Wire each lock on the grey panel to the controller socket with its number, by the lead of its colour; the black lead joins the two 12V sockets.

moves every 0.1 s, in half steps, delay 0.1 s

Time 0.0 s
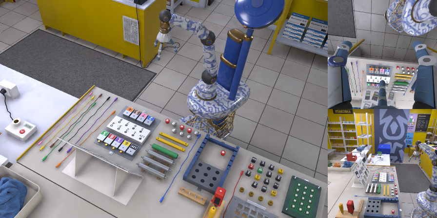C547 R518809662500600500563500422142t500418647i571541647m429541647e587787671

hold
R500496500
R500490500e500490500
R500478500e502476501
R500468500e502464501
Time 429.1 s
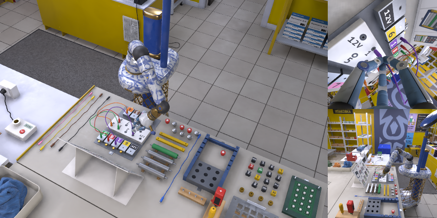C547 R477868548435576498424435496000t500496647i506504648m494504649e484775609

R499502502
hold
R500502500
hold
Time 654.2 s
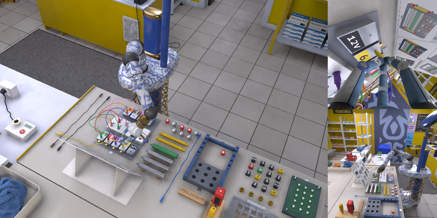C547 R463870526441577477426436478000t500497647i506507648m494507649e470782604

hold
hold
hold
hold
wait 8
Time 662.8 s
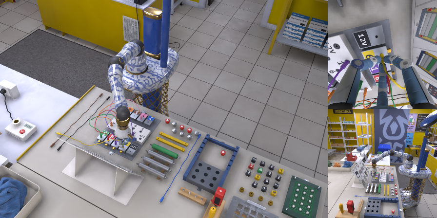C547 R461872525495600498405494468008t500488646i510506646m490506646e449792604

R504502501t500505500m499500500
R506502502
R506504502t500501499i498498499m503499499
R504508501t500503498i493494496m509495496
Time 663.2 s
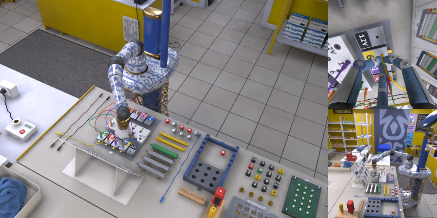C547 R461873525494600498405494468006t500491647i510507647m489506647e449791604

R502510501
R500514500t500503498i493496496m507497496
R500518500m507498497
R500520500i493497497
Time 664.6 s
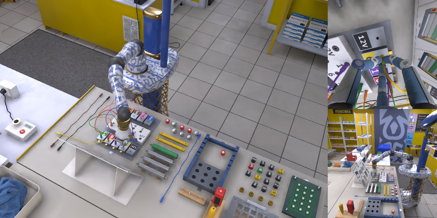C547 R461874525494600497405494468005t500491646i510505646m490505646e449792604

R500498500t500499500i501500500m499500500
R502494501t500498500i501501500m499501500
R506478502i501501500m499501500e497492503
R511460504e498482506
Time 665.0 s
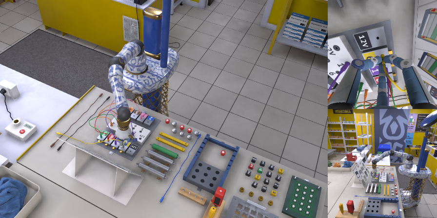C547 R462874525494600498405494468008t500489646i511506646m489506646e449792604

R526442510t500498500
R537428515t500498500i501501500m499501500
R533408515501496498500t500498500
R516396513501488498500t500498501
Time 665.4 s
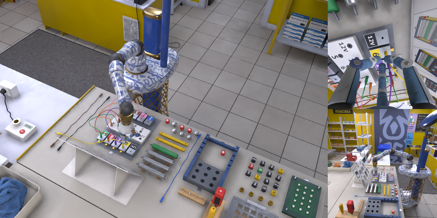C547 R467863527494600498405494468011t500487646i512507646m488507646e450785606

R497402514503470497500
R483416517503450497500i501500501e481474521
R463442524504436495500m499500501
R447462531507432494500
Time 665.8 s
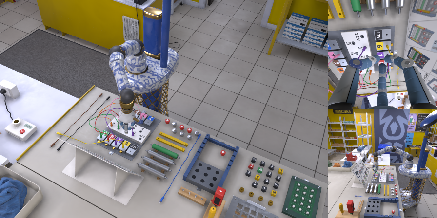C547 R467843530497600497414496450013t500485647i512507646m488507646e449777611

R432476536509430495500
R423486537509430493500
R414492539513430494500
R411496540515432495500e456518513
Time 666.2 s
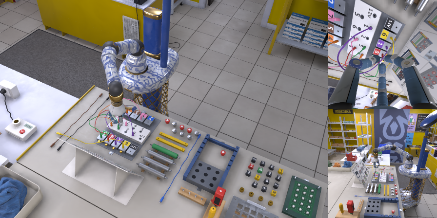C547 R452837538502600502454503411014t500485647i513507647m487507647e437774618

R408498537517432496500e464526505
R402500537520432499500e475528497
R397504533523432502500e489534483
R397506528526432504500
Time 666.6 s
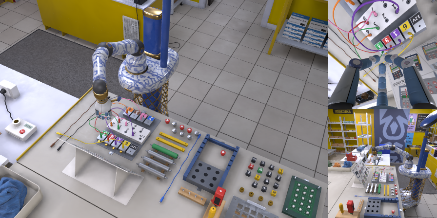C547 R432836546500599515502515401014t500485647i513507647m487507647e431780618

R393512521529432509500
R393516516531432514500
R392524512529434518500
R392530507528434522500
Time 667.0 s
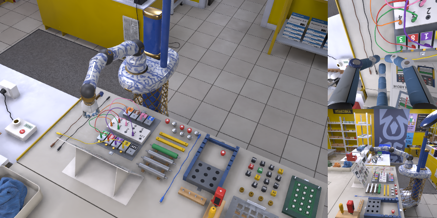C547 R412838551487595529540532414014t500485647i513507647m487507647e433787613

R395538500525436525500
R401548496522436526500
R409562490518440526500
R416576489512444524500e458508520
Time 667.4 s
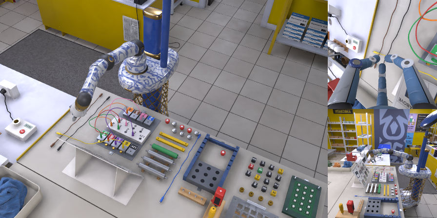C547 R388847552456584532568555452014t500485647i513507647m487507647e431793612

R432590486507454520500e459522516
R448598486505466515500
R468602489501478509500
R481600495500486506500
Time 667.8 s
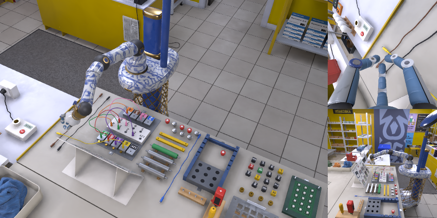C547 R373866549438576523572565476014t500485647i513507647m487507647e425800613

R490580498
R494560500
R497532501
R498512499
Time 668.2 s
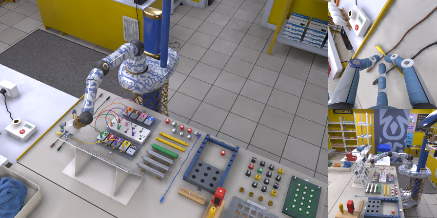C547 R371881549436574520571567479014t500485647i513507647m487507647e425807612

hold
hold
hold
R497500503
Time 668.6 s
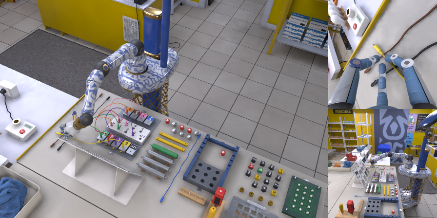C547 R371882549436574520571567478014t500485647i513507647m487507647e425807612

R491504505500502500500
R490504505
R490506505500502500500
R492506503
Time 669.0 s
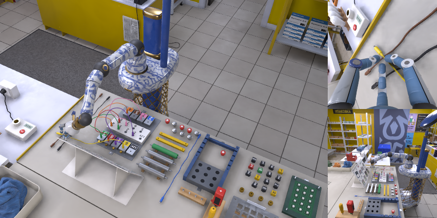C547 R369883550436574520571567478014t500485647i513507647m487507647e425808612

R492508503
R493508502
R496508500
R500506500
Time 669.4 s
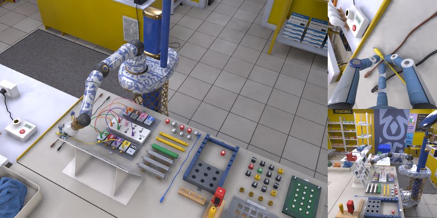C547 R368884550436574521571567477014t500485647i513507647m487507647e424809612

R502506501
R500506500
R500506500
R500498500i500501500m500501500
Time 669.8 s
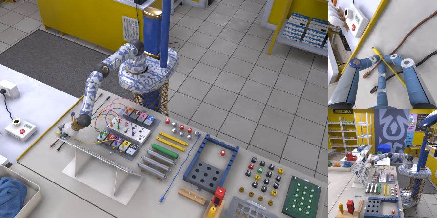C547 R368885550436574520571567477013t500485647i513506647m487506647e425810612

Rm500502500
Ri500502500
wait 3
R500502500t500505500i496497500m504497500
R500504500
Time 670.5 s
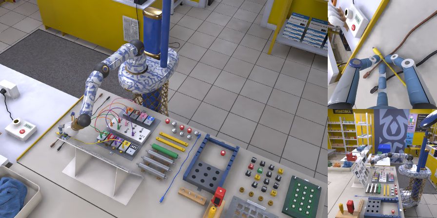C547 R368885550436574520571567477014t500485647i513508647m487508646e424810612

R500504500t500505500i496498500m504498500
R500504500t500505500i495498500m505498500
R500504500t500505500m504498500
Rt500505500i495498500m505498500
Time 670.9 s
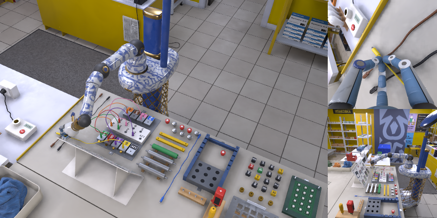C547 R368886550436574520571567477001t500492647i509503647m492503647e425811612

R499504502t500506499i494498499m506498499
Rt500507499i493498499m507498499
R497496501t500505498i495499498m505499498
R497484501t500510495i489496494m511496494
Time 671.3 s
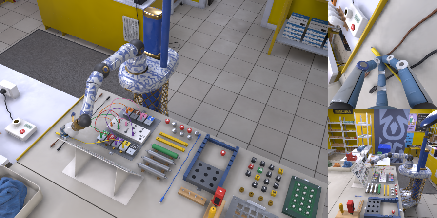C547 R368885550436574520571567477000t500494649i508503649m493503649e425810612

R497472501t500514492i483492490m517492490
R499460502t500515492i481490488m519490488
R500458500
R500460500
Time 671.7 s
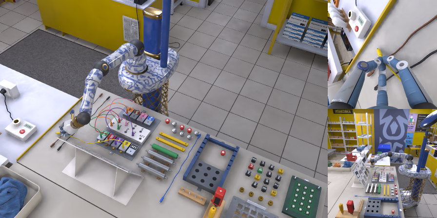C547 R368878550436574520571567477000t500496648i507504648m493504648e424805613

R500474500
hold
R500498500
hold
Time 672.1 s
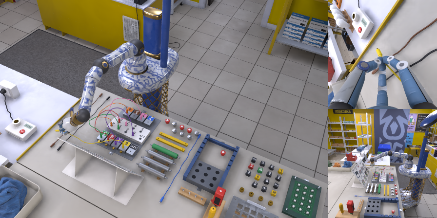C547 R368875550436574520571567477000t500496648i507504648m493504648e424803613

R502494501
R502474501
R503446499
R511418500499502497500
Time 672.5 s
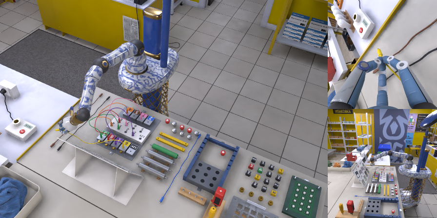C547 R368872550436574520571567477000t500496648i507504648m493504648e424802614

R520402504498506495500e501450513
R536394508497512492500
R549394513496516488500
R566396517494522483500
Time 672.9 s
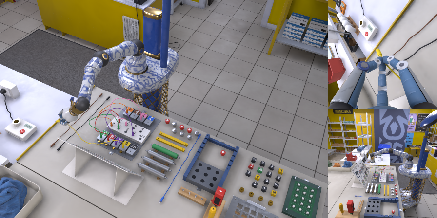C547 R374852551441577522572563472000t500496648i507504648m493504648e425791616

R577404522491528479500
R587416530489534479500
R598426536488538476500
R604436541484542474500e497444542
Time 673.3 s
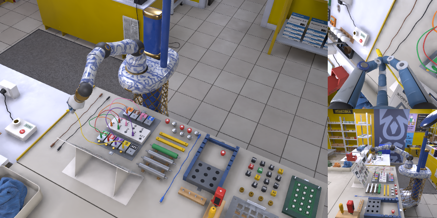C547 R391833556457586526573550453000t500496648i507504648m493504648e428779620

R608446542480544475500e490442552
R612456544478548474500e490440563
R616466543476550473500e495438569
R620476538473554476500e499436575
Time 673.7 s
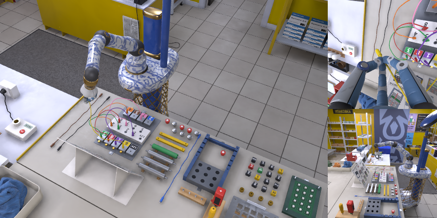C547 R414822564480595522560530426000t500496648i507504648m493504648e428766631

R622486535471556480500
R622494528469560481500
R622502524467560485500
R620510517466562489500
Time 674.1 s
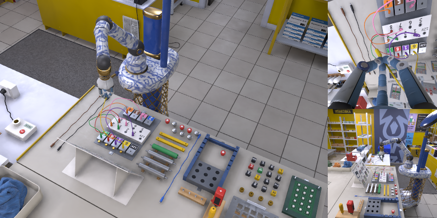C547 R439820570496600504529505404000t500496648i507504648m493504648e430752647

R618516512464564492500
R611526507467566498500e587450547
R604536502469566503500e592462528
R596546497470564505500e587476504
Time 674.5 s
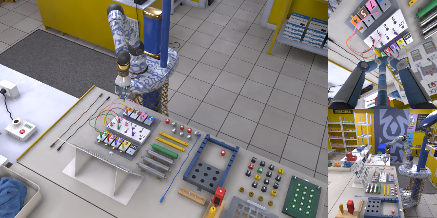C547 R465825572493598480479479405000t500496648i507504648m493504648e451738659

R586556493470562510500e569492478
R570568491473560513500
R557578486474558516500
R538584485476552518500
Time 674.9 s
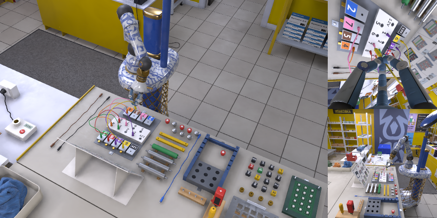C547 R479836570475592470448461424000t500496648i507504648m493504648e460738654

R523590485479548520500
R506586485485538516500
R493582484489528513500
R484568487494518509500e510546437
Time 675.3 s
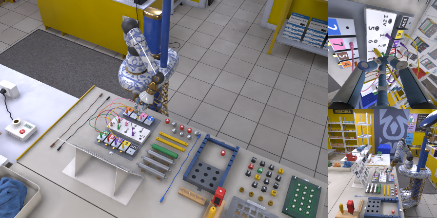C547 R481856566453583470433444451000t500496648i507504648m493504648e469749630

R478556489496510505500
R476542491
R481530493
R489516496500500500500
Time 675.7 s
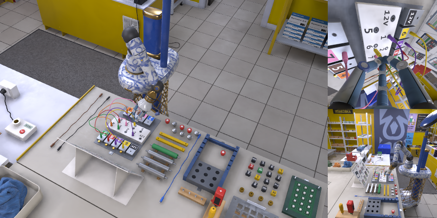C547 R477865564450582471432442455000t500496648i507504648m493504648e469755623

hold
hold
hold
hold
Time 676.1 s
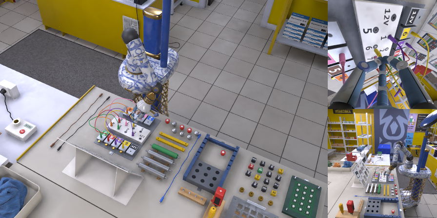C547 R476866564450582471432442455000t500496648i507504648m493504648e469756623

hold
hold
hold
R498500499
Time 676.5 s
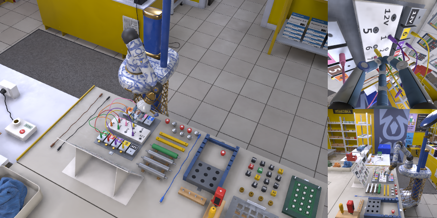C547 R476866564450582471432442455000t500496648i507504648m493504648e469756623

R498500495499500497500
R495500491
R497500492498500499500
hold
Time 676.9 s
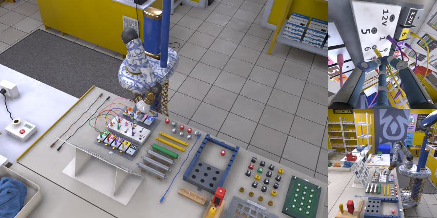C547 R476866563451582471431443455000t500496648i507504648m493504648e468756623

hold
hold
hold
hold
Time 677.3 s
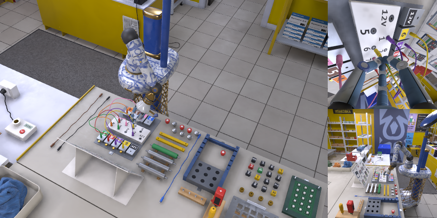C547 R476866563451582470432442455000t500496648i507504648m493504648e468756622

hold
R499502502
hold
R500502500
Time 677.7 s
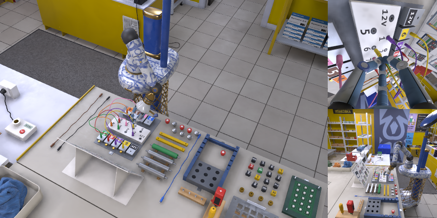C547 R476866563451582470432442455000t500496648i507504648m493504648e468756622

R500502500
R500502500
R500502500
R500502500
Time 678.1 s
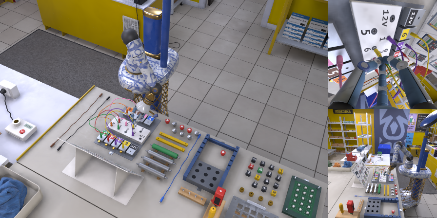C547 R476867563451582470432442455000t500496648i507504648m493504648e468756622

hold
R500502500
R500504500
hold
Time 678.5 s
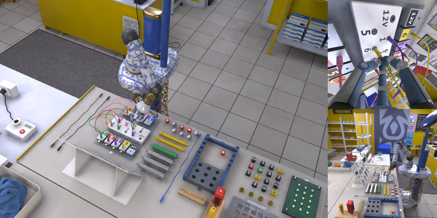C547 R476867563451582470432442455000t500496648i507504648m494504648e468757622

hold
R499502502
hold
hold
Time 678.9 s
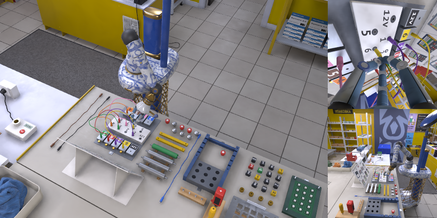C547 R476868563450582470432442455000t500496648i507504648m494504648e468757622

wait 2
R497504501
R499506502
R499508502
R502510501
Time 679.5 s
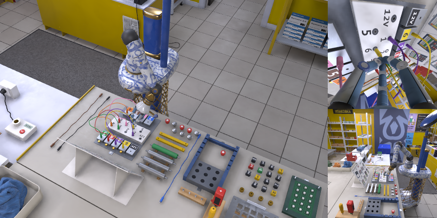C547 R476868563450582470432442455000t500496648i507505648m494505648e468757622

R500512500
hold
hold
hold
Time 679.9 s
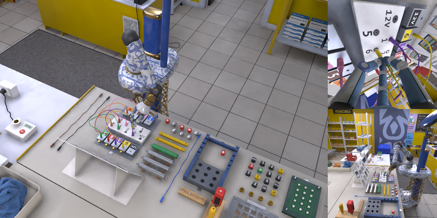C547 R476869563450581470432442455000t500497647i506505648m494505648e469757621

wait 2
R500502500t500510494i485489490m515489490
R500498500501500498500t500502496i493494494m507494494
R496496499504500495500t500494499i501499498m499499498
R493496495506500490500t500493500i504501499m496501499
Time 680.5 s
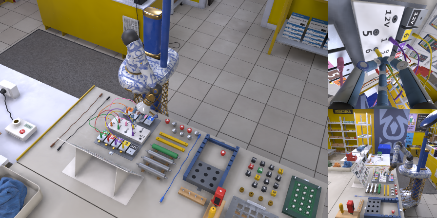C547 R476869563451582471431443455000t500494647i507504647m493505648e468757622

R492498493512500481500t500495500m497501499
R492500493515502474500i503501499m498501499
R494504493516502470500m499501499
R493506495519500469500i501500500
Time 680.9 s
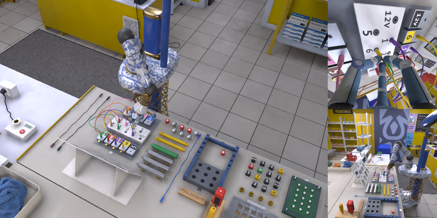C547 R475869562465592480423460451008t500489647i510506646m489506646e460756623

R493508495519500469500i500500501
R493512495517500468500m501500500e432528497
R493514495516500470500i499500500e431534495
R493514497515500472500
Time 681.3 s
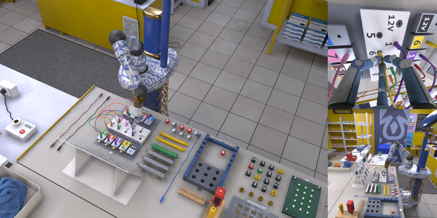C547 R474871562487599492417484447008t500489647i511506647m489506646e447761623

R496510499512500481500
hold
R500502500
hold
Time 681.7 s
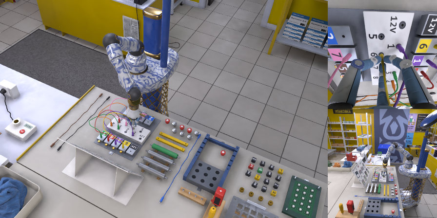C547 R474873562495600497416494447008t500489646i510506647m490507646e442765622

Rm500499500
hold
hold
R501500503i498499500
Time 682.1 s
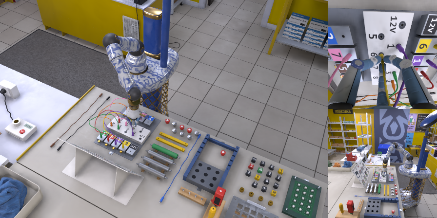C547 R474873561495600497416494447008t500489646i510506647m490506646e442765622

R503500503i495497500m499500500
R501504503
R502508501t500506497i493496495m508496496
R500512500i494496495
